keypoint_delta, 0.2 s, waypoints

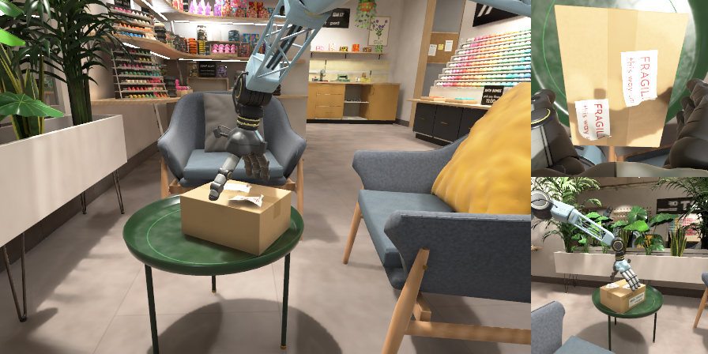R -74 285 865, -16 98 9, 47 0 88, 152, tips 0 -115 160, 30 112 164, 0 113 163, -30 115 162. Camera 815, 1 28 96, 100 -2 0

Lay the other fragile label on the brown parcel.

R510466487494503511494494510t500495496i500506496m500505497r500502499
